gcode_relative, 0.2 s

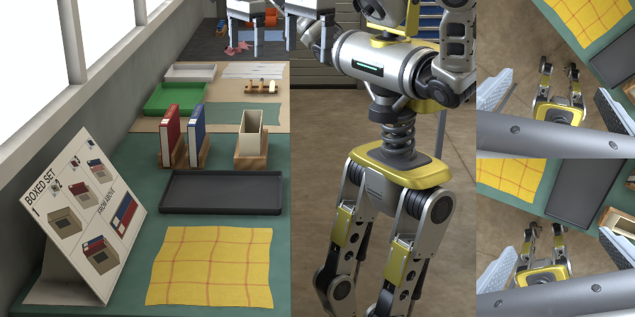R 361 -168 470, 1 0 -100, 0 -100 0, 110. L 380 117 521, 1 0 -100, 0 -100 0, 110. Base. Camera 1128 1117 826, -45 -79 -40, -86 51 -3

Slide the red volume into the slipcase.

T2 G91 G1 X0.5 Y-0.6 Z0.0
M100 (base) 39.2 -1.6 -4.7
